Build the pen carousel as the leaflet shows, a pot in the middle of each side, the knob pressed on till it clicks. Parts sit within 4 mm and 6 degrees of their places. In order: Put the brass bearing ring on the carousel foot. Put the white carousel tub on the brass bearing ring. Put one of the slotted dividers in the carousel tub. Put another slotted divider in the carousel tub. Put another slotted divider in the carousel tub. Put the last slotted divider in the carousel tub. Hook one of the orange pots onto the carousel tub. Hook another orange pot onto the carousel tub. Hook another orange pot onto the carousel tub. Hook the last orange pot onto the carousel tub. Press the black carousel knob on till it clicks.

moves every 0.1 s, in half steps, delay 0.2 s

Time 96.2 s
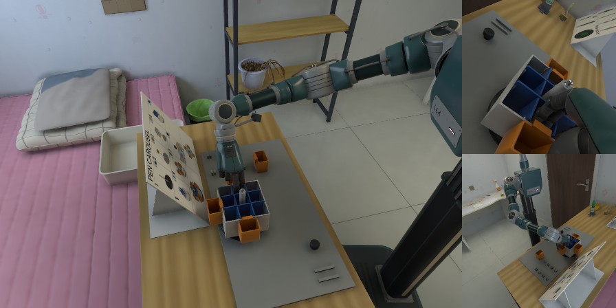C546 R501695411502600501522500402042t515516624i523573625m506573625r490542556l478542551e566638464

hold
Rt500509499i500496499m500496499
Rt500499500i500499500m500499500
Ri500501500m500501500
R501494497t500499500i500502500m500502500
R502478499t500499500i500503500m500503500
R505458502t500498500i500503500m500503500e494482516
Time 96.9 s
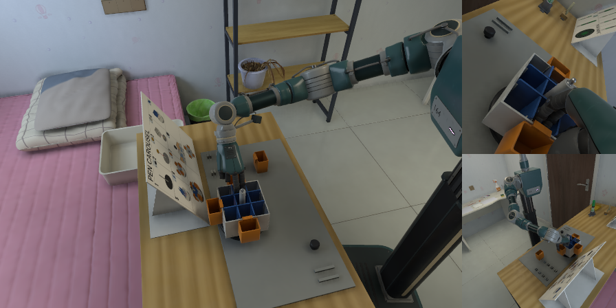C546 R501696411502600501522500402045t515514624i523574625m506574625r490542556l478542551e566638464

R518446523t500493500i500509500m500510500r500500503l500499503
R535446551t500488500i500514500m500514500r500499503
R551472580i500514500m500514500r500498507l501498506
R563500597500498500500r500499505l500499503
R569516606
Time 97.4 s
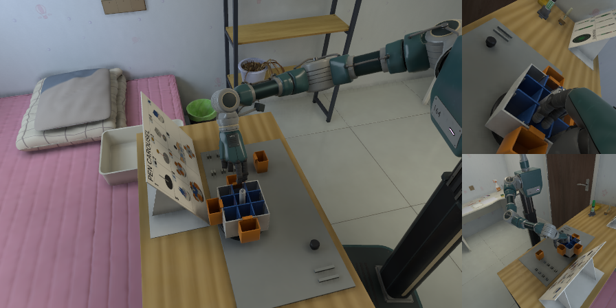C546 R504686416502600501522501402061t515508624i524583625m506584625r490542558l478541553e569636473

R565520603500498500500r500500502l500500502
R561532592r500500502e563500567
R550546577500498500500r500500502e553502549
R530552544r500500502l501500502e531508522
R510548513
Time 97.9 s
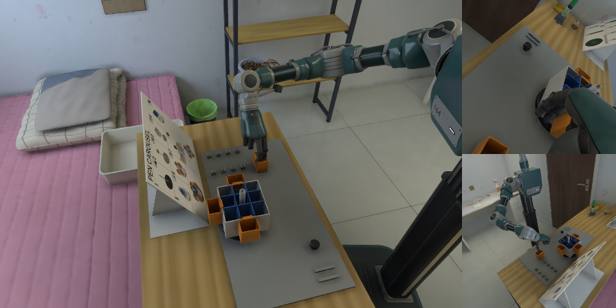C546 R522691445501600500523500403076t515501624i524592625m506592625r490540564l478540557e589638497

R501528497
Rl500499501
R504500498
hold
hold
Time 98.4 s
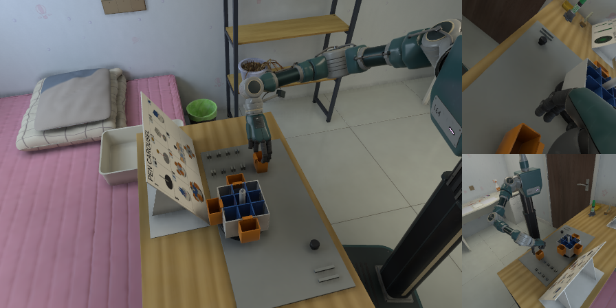C546 R524699449501600500524500403076t515501624i524592625m506592625r490540566l479539559e591640497

hold
R503506497t500506500i500494500m500495500
R503514497500502500500
R504524498m500495500
R502528499t500505500i500495500m500495500
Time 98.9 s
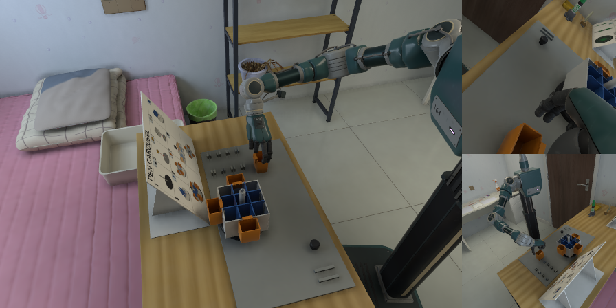C546 R525700449501600500524500403071t515504624i523589625m506590625r490540566l478539560e591640497

R501526497t500505500i500495500m500495500
R503520497t500505500i500495500m500495500
R504510498t500505500i500495500m500495500
Rt500504500i500495500m500495500
Rt500499500i501500500m500495500
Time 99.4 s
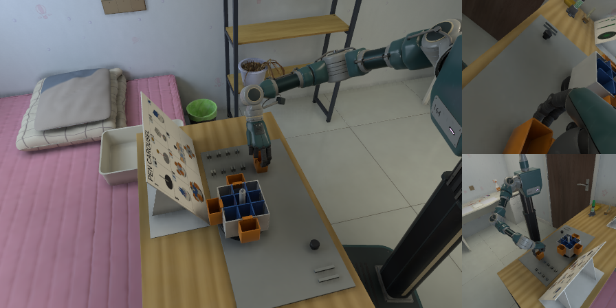C546 R525707449502600500523500403055t515512624i523581625m506582626r490540566l478539560e591643495

Rt500504500i500499500m500498499
Rt501511499i500496500m500497499r500500498l501501498
R501496497t501519498i499492499m500494498r500500497
R503482497t501518498i499492499m500492498l501501497
R507464491t501518498i499490499m500490498r500500497l501500497
R525448468r500500497
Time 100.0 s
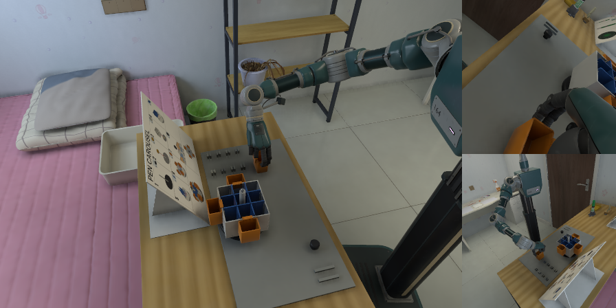C546 R525706449502600500523500403052t515513624i524580625m506580625r490540564l479539558e591643495

R547440441l500500498
R560436422r500500497l500500498
R563438412
R549444401499502498500t501519497r500501497l500501498
R530452392e469504472
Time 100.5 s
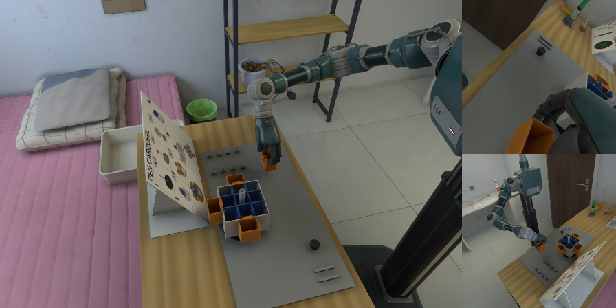C546 R533694438501600501523500403051t515513624i524579625m507579625r490540561l479540555e594641500

R497466386e447508447
R473482385r500501498l500501498e435512428
R458496390499502498500
R454504402
R469518437r500501499
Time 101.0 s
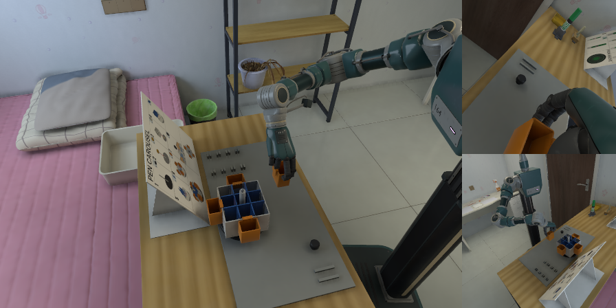C546 R536683410502600501522500403051t515513624i524579625m507579625r490541558l478541552e584643489

R487528471
R499522494
hold
R502500499
hold
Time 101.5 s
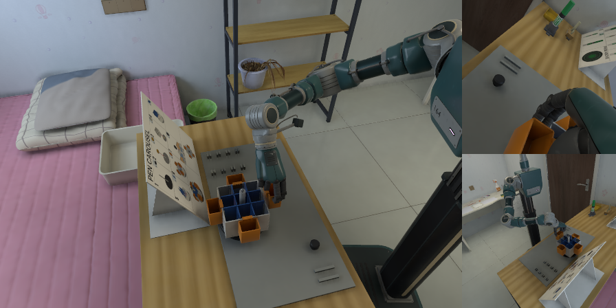C546 R529688396503600501522500402051t515513624i524579625m507579625r490542556l478541551e577645476

R501500497
R497506497
R492512497502500499500
R492516497
R497516497
R501518497
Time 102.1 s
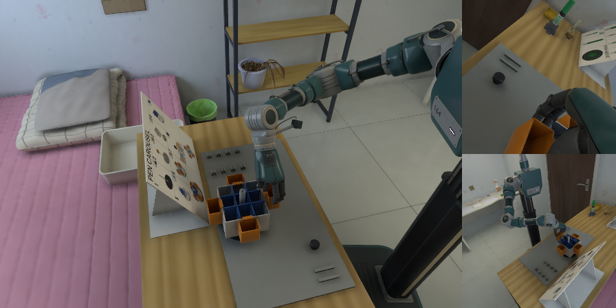C546 R528689396503600501521501402051t515513624i524579625m507579625r490542556l478541551e576646476

R502518499
R502518499
R502518499
hold
hold
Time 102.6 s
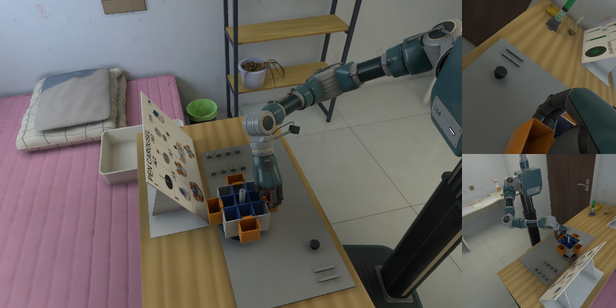C546 R527695396503600501522501402051t515513624i524579625m507579625r490542556l478541551e577647474

R503500497
hold
R501500497502500499500
hold
Rt500509499i500495499m500496499
Rt499500500i500499500m500499500
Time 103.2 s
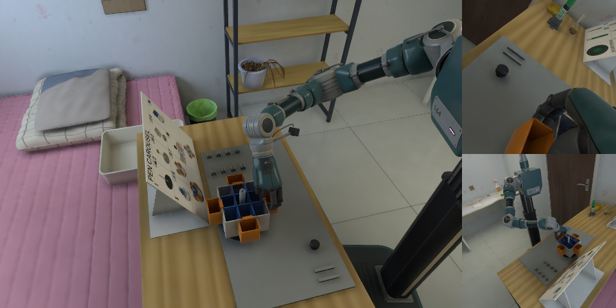C546 R527695396503600502521501402051t515513624i524579625m507579625r490542556l478541551e577647474

R502498499t500499500i500501500m500501500
Rt500499500i500502500m500502500
Rt500499500i500503500m500503500
Rt500498500i500503500m500503500
Rt500496500i500505500m500504500r500500503l500500502
Rr500499504l500499503
Rt500498500i500502500r500498507l501498506
hold
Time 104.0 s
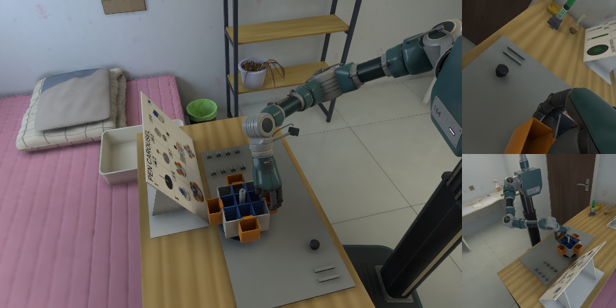C546 R527695396503600502521501402059t515509624i524584625m507584625r490542556l478541551e577647474

Rr500500504l500500503
Rr500500502l500500502
R503488497r500500502l500500502
R503468497l501499502
R516456487r500500502
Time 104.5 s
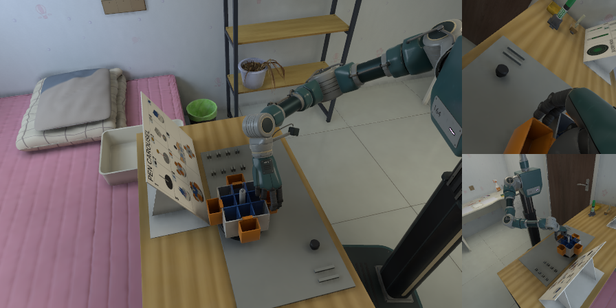C546 R527695396503600502521501402063t515507624i524586625m507585625r490541564l478540557e577647474

R538456467
R561478444499498503500
R580512427
R589538419498498501500
R593546417
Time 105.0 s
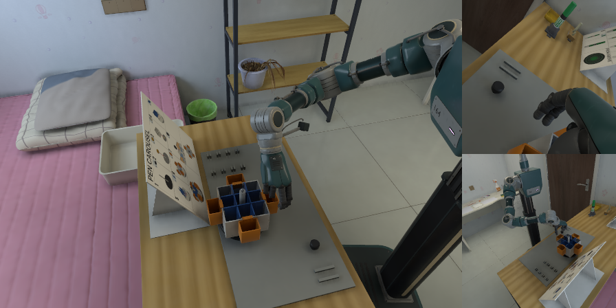C546 R534687390502600502522502402063t515507624i524586625m507585625r490540566l479539559e576647474

R586552422498498501500
R576562433
R554564453498498501500
R526558478
R507540495
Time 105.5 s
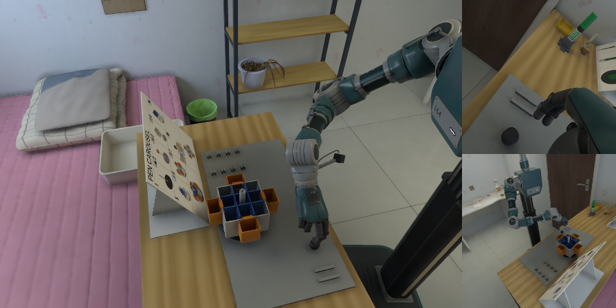C546 R556700370501600501524501403063t515507624i524586625m507585625r490540566l479539559e582657465

R502520499
hold
hold
hold
R501500497t500505500i500495500m500495500
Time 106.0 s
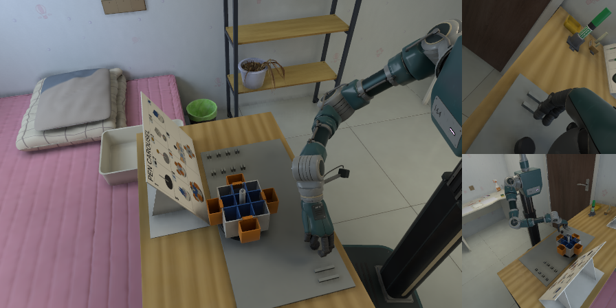C546 R560709367501600501524500403063t515507624i524586625m507586625r490540566l479539559e585661463

R499502498
Rt500505500i500495500m500495500
R500502500t500504500i500495500m500495500
R502502499t500504500i500495500m500495500
R502504499t500504500i500495500m500495500
R501504497t500504500i500495500m500495500
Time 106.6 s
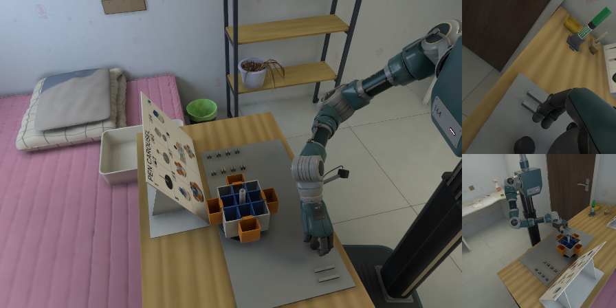C546 R559709367501600501524500403052t515513624i524580625m507580625r490540566l479539559e585661463

R499506498t500504500i500495500m500495500
R501514497t500504500i500495500m500495500
R502524499t500504500i500495500m500495500
R502524499t500504500i500495500m500495500
R501518497t500505500i500495500m500495500
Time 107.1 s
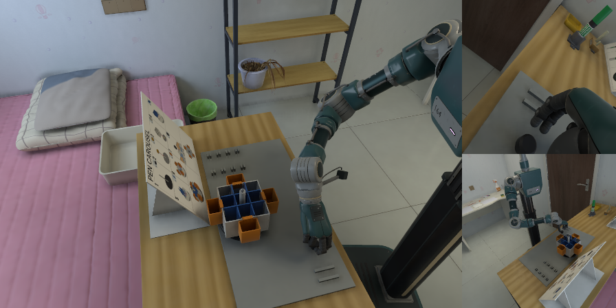C546 R559711367501600501524500403039t515518624i524572625m507572625r490540566l479539559e586661463

R501510497t500505500i500495500m500495500
Rt500505500i500495500m500495500
Rt500505500i500495500m500495500
Rt500501500i500494500m500495500
Rt500506499i499497499m499498499
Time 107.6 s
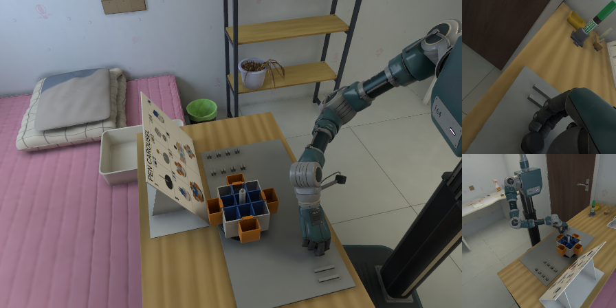C546 R559715367501600501524500403025t515525625i524565625m507564625r490540566l479539559e587662462

Rt501516496i498494498m499494497r500500497l500500498
Rt502527491i498491496m499491495
R501498497t503527491i498488496m500489495l501500497
R501484497t503526491i498486495m500488495r500500497e491490504
R499466498i498485495l501501497
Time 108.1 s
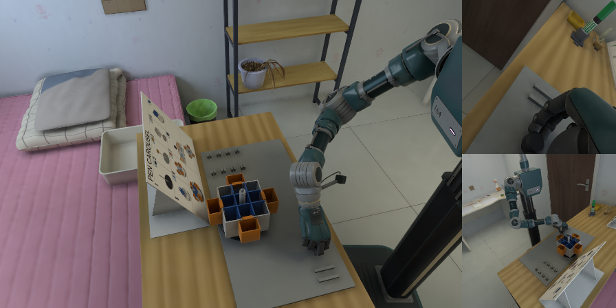C546 R559715367501600501524500403021t515527624i524563626m506562625r490540564l479539558e587662462

R485442506t501518495i498489497m499491497r500500497
R467426514r499500497l500500498
R439424526t502519494m499490496l500500498
R421432534t502518495m500491497r500501497l500500498
R410436538
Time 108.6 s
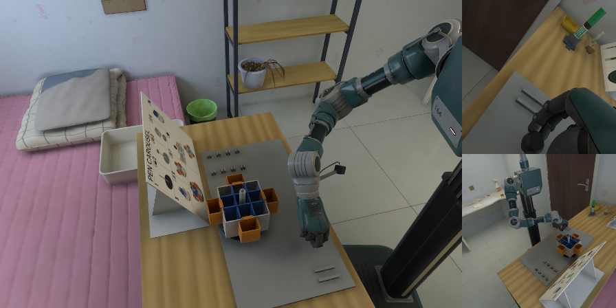C546 R553702370501600501524500403020t515527624i524563626m506562625r490540560l479540554e580656465

R410436538t501518495r500501498l500501498
R412436539
R412438539503500501500
R410438538m500491496r499501499l500501499
R410438538
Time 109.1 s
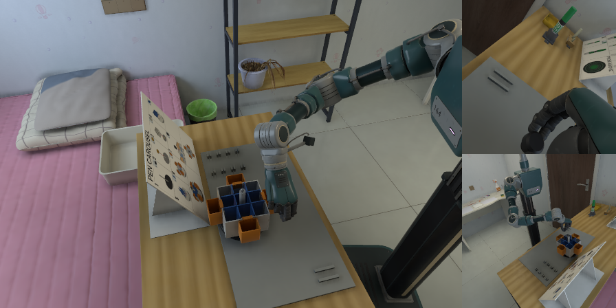C546 R532687379501600500524500403020t515527624i524563626m506562626r490541557l479541551e572647466

R413440537
R425450532
R450482521
R480514509
R496520502t501520494m499491496r500501500
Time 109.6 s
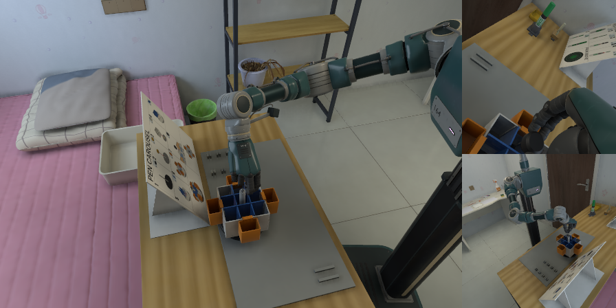C546 R507671390501600501524501403020t515527624i524563626m507562626r490542556l478542551e562632460

Rt501519494m499492496
hold
hold
R504502498497500499500
R504504500497500497500
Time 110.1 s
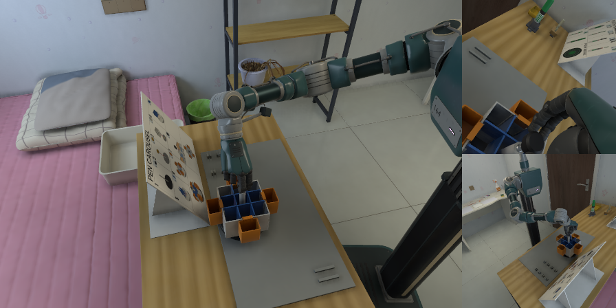C546 R505673391501600501524501403020t515527624i524563626m506562625r490543556l478542551e562633459

R503508501
R502510499
R503514497
R503514497
R502514499
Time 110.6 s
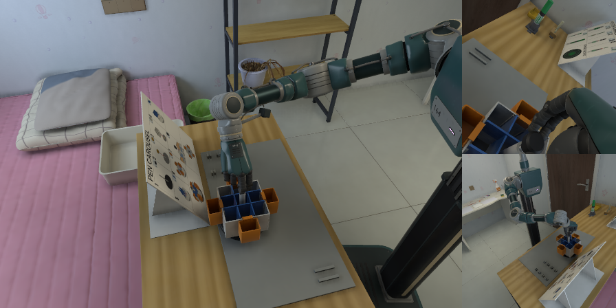C546 R505675391502600500524499403020t515527624i524563626m506562625r490543556l478542551e563634459

R502516499
R504518498
R504522498t502521494i498488496m500491496
Rt502524493i498488496m500490496
Rt503527491i498487495m500489496
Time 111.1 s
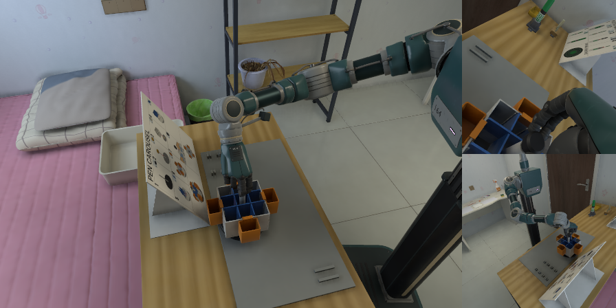C546 R505678391502600499524499403020t515527624i524562626m506561625r490543556l478542551e563635459

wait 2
R504512498
R504504498
R504498498
R504492498
R504492498
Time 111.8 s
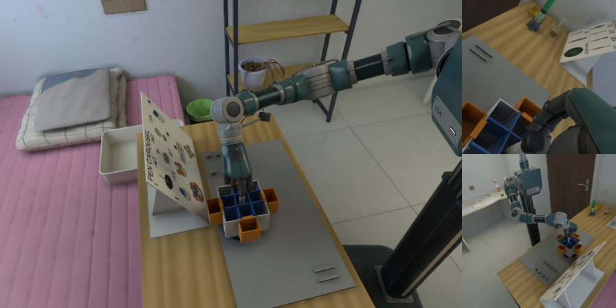C546 R505678391502600500524499403020t515527624i524562625m506561625r490543556l478542551e563635458

R504492498t502519495i499490497m499492497r500501499
Rt502521494i498489497
Rt502524493i498487496m499490496
Rt502519495i498490497m500492497
Rt501506499i500496499m500497499
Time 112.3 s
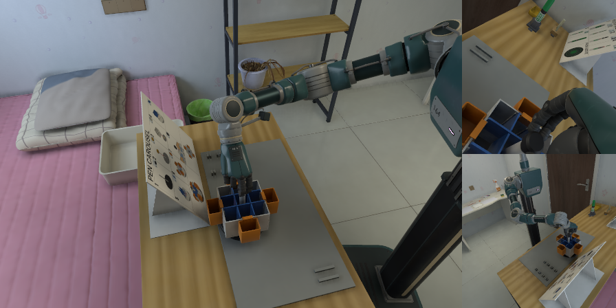C546 R505677391502600500524499403020t515527624i524563626m506562625r490543556l478542550e563635459

R503496497t500499500i500501500m500501500
Rt500499500m500501500
Rt500499499i500502499m500502499
Rt500498499i500503499m500503499
R504498498t500495500i500507500m500507500r500499501l500499501
R504484498t500490499i500511500m500512500r500498503l500499503
R503464501t500487500i500515500m501516500r500498507l501498506
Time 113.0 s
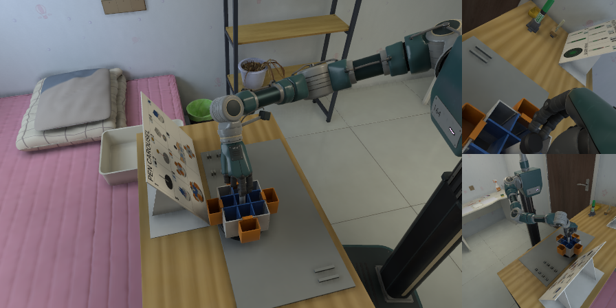C546 R505677391502600500524499403027t515523624i524566625m506565625r490543556l478542550e563635459

R501440508t500487500i500515500m501516500r500499504e489472511
R499424518t500493500l500499503e488462518
R494422537m500505500r500500502l500500502
R491430551
R490446548l501500502
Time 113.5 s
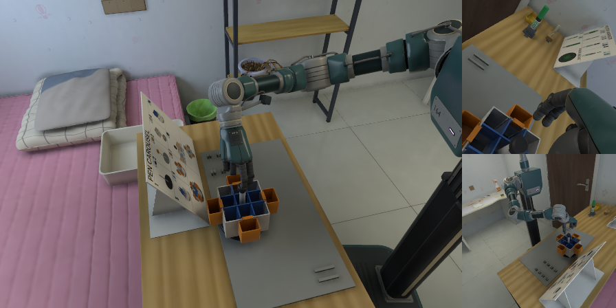C546 R505663394502600500524499403061t514509624i524585625m507585625r490541561l478539556e561630462

R494464533r500500502
R497482514r500500502l500500502
hold
R503498497r500499501l500500501
Rr500499501
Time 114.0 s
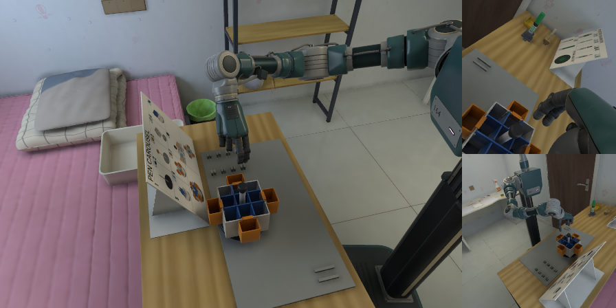C546 R503653404502600499524499403062t514508624i524585625m506585625r490541565l478539559e561624466

hold
hold
hold
hold
hold
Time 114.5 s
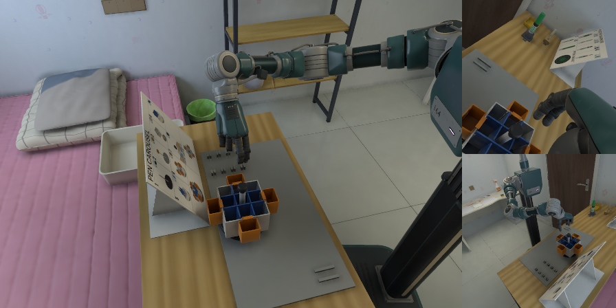C546 R503653404503600500524499403062t514508624i524585625m506585625r490540566l478539559e560624466

hold
hold
hold
hold
hold
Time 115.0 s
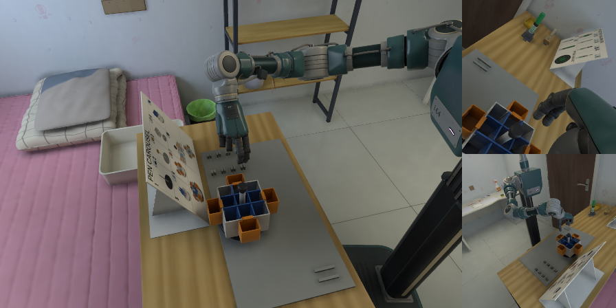C546 R503653404503600500524499403062t514508624i524585625m506585625r490540566l478539559e560624466

done
